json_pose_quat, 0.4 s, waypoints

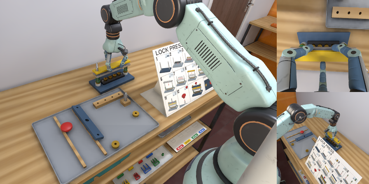R 652 -1 107, -1 -2 -100, 45 89 -2, 60, tips 0 -38 146, 31 18 146, -35 20 147. Base. Camera -29 428 612, 57 -52 -64, -61 -79 9
{"arm": {"position": [0.652, -0.001, 0.107], "rotation": [0.000, -0.230, -0.973, 0.011], "gripper": 0.060, "thumb": [0.000, -0.038, 0.146], "index": [0.031, 0.018, 0.146], "middle": [-0.035, 0.020, 0.147]}, "base": [0.000, 0.000, 0.000]}

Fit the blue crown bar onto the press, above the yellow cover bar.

{"arm": {"position": [0.648, 0.002, 0.127], "gripper": 0.052, "thumb": [0.000, -0.034, 0.146], "index": [0.028, 0.016, 0.146], "middle": [-0.030, 0.017, 0.147]}}
